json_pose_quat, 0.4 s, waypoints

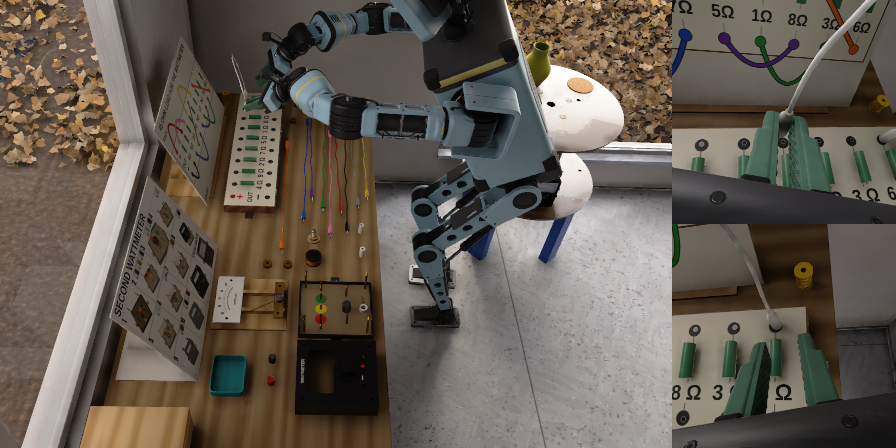R 704 -216 96, 66 15 -74, 22 -97 0, 24. L 711 -17 142, 81 -14 -57, -17 -99 0, 10. Base. Camera 417 1619 1420, 0 -67 -74, -100 -5 4
{"right": {"position": [0.704, -0.216, 0.096], "rotation": [0.041, -0.927, -0.104, -0.359], "gripper": 0.024}, "left": {"position": [0.711, -0.017, 0.142], "rotation": [0.041, 0.883, -0.076, 0.461], "gripper": 0.010}, "base": [0.000, 0.000, 0.000]}

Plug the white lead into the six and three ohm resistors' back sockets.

{"right": {"position": [0.614, -0.302, 0.162], "rotation": [0.043, -0.927, -0.112, -0.355]}, "left": {"position": [0.716, -0.097, 0.121], "rotation": [0.088, 0.870, -0.164, 0.457], "gripper": 0.000}}
